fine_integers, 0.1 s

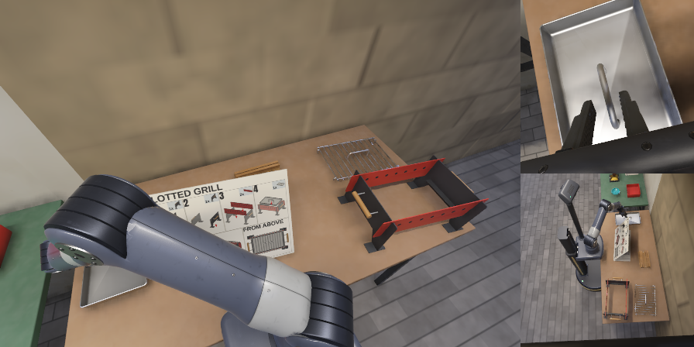R 477 456 82, 49 -1 -87, -1 -100 1, 32. Base. Camera 14 128 784, 61 -24 -75, -36 -93 0
47694,45561,8173,30288,-68,7987,3244,0,0,0

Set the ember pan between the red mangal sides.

49048,45548,5966,30305,-65,8020,3058,19,3,-3
